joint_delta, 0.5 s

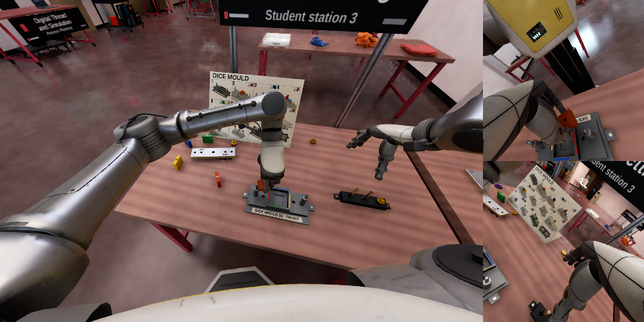R joints 40 126 -50 134 -95 35 -138, 403 -402 220, 0 0 -100, 100 0 0, 104, tips 9 -10 133, 25 112 135, 7 113 135, -11 113 131. L joints 76 13 -61 100 115 -99 -77, 406 -113 132, -1 1 -100, 100 -2 -1, 18, tips 15 -27 134, 17 -75 135, 7 -48 70, -11 -46 62. Torso joints 747. Base. Camera 131 -11 582, 64 -7 -77, -10 -99 0

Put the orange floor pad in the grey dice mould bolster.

R500497502502495503506500 L578381377343508524297485t500493499i501506499m500500500r500500500 T501 B500500500
